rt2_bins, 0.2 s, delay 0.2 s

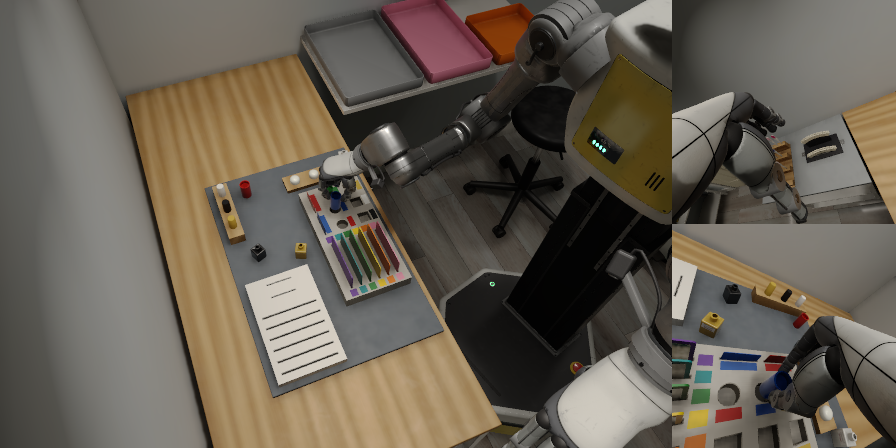R 438 -461 95, 2 -3 -100, 69 -72 3, 13, tips 15 28 134, 17 66 136, 7 49 67, -12 46 60. L 648 223 557, 0 0 -100, -100 0 0, 104, tips 9 10 133, 25 -112 135, 7 -113 135, -11 -113 131. Base. Camera 920 198 1156, -34 -46 -82, -81 59 0

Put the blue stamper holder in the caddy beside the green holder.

0 128 128 123 128 128 128 255 128 127 128 128 128 128 128 128 128 128 128 128 128 128 128 128 128 128 0 128 128 128 128 128 128 128 128 128 128 128 128 128 128 128
